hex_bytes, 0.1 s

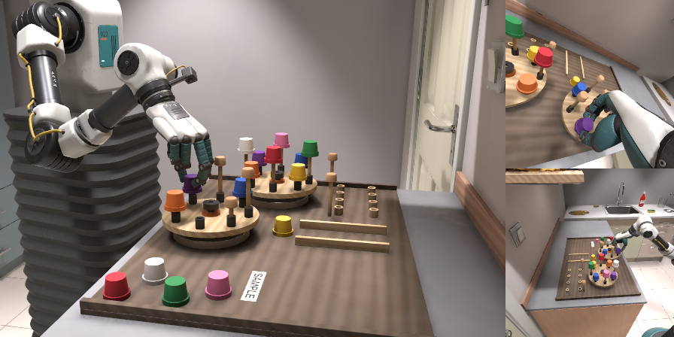R -108 253 869, 4 100 2, 74 -2 -67, 23, tips 15 25 124, 24 64 126, 7 64 125, -10 42 58, -22 41 52. Base. Camera 350, 0 26 96, 100 0 0

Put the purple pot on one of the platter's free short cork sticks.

7FC8007FC800800800E8B7F37CD80D80D82680D800800800800800800800800800800800800
